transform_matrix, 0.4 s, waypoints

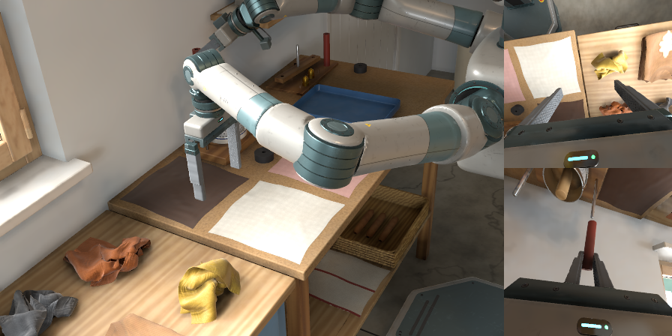R 830 184 322, 77 13 -62, -16 99 0, 23. L 529 533 227, 0 0 -100, 0 100 0, 128. Base. Camera -193 1446 990, 48 -69 -54, -85 -53 -7
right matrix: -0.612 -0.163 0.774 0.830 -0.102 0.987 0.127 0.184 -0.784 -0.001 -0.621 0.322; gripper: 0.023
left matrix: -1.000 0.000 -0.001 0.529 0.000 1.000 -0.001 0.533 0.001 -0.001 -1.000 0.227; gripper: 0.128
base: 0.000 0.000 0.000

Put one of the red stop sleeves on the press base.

right matrix: -0.606 -0.166 0.778 0.840 -0.104 0.986 0.129 0.185 -0.789 -0.002 -0.615 0.310; gripper: 0.014
